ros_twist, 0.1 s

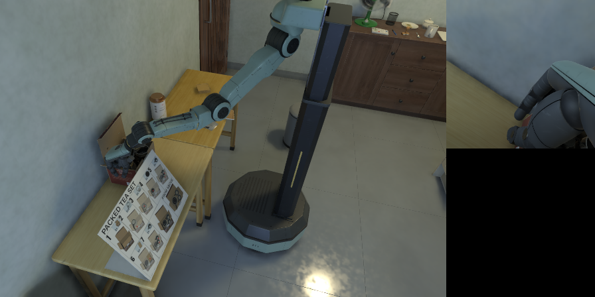R 607 603 888, -1 9 -100, 100 9 0, 4, tips 20 40 149, 21 73 150, 8 52 90, -13 48 79. Base. Camera -54 1312 1881, 20 -70 -68, -95 -31 4

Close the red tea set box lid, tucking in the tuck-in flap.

twist: {linear: {x: 0.005, y: -0.076, z: 0.060}, angular: {x: 0.00, y: 0.00, z: 0.00}}
gripper: {position: 0.004}
thumb: {thumb_x: 0.000, thumb_y: 0.000, thumb_z: 0.000}
index: {index_x: 0.000, index_y: 0.000, index_z: 0.000}
middle: {middle_x: 0.000, middle_y: 0.000, middle_z: 0.000}
ring: {ring_x: 0.000, ring_y: 0.000, ring_z: 0.000}
cmd_vel: {linear: {x: 0.000, y: 0.000}, angular: {z: 0.00}}
